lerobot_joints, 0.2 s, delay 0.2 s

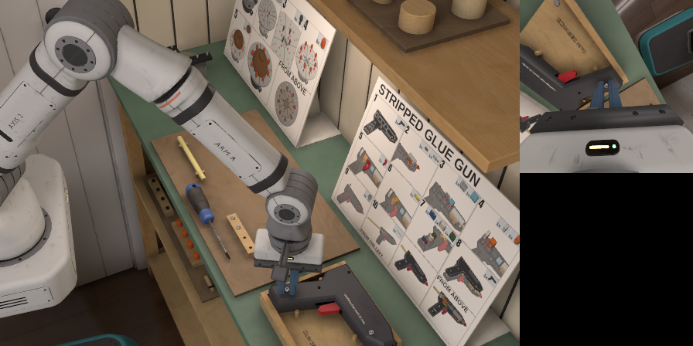R joints 29 34 102 0 44 -97, 530 -263 75, 0 0 -100, -92 38 0, 8. Torso joints 520. Base. Camera 290 -936 1035, 20 69 -69, 96 -27 0
{"j1.pos": 29.2, "j2.pos": 34.2, "j3.pos": 102.1, "j4.pos": -0.3, "j5.pos": 43.7, "j6.pos": -96.6, "grip.pos": 7, "t1.pos": 520.0, "forward.pos": 0.0, "left.pos": 0.0, "turn_left.pos": 0.0}

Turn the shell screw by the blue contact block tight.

{"j1.pos": 29.2, "j2.pos": 34.4, "j3.pos": 101.9, "j4.pos": -0.2, "j5.pos": 43.9, "j6.pos": -43.0, "grip.pos": 0, "t1.pos": 520.0, "forward.pos": 0.0, "left.pos": 0.0, "turn_left.pos": 0.0}
